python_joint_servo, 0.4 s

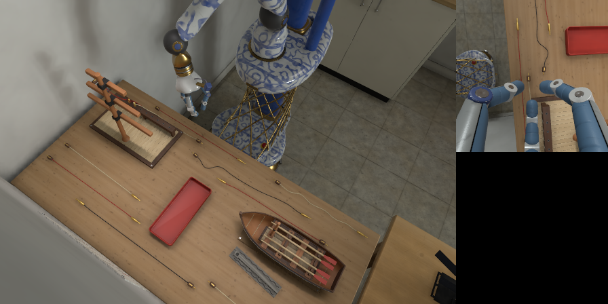R joints 7 25 -11 105 34 55 -5, 519 -31 212, 13 37 -92, 84 -53 -10, 26, tips 0 -21 146, 18 10 146, -18 11 147. Torso joints 589. Base. Camera 1043 387 1152, -42 -22 -88, -55 83 6
arm.servo_j([0.130, 0.431, -0.190, 1.835, 0.596, 0.963, -0.088])
arm.gripper.move(0.026)
arm.move_thumb(0.000, -0.021, 0.146)
arm.move_index(0.018, 0.010, 0.146)
arm.move_middle(-0.018, 0.011, 0.147)
torso.move(0.589)
base.move(0.000, 0.000, 0.000)

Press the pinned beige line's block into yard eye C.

arm.servo_j([0.153, 0.530, -0.207, 1.809, 0.676, 0.983, 0.054])
arm.move_thumb(0.000, -0.022, 0.146)
arm.move_middle(-0.018, 0.010, 0.146)
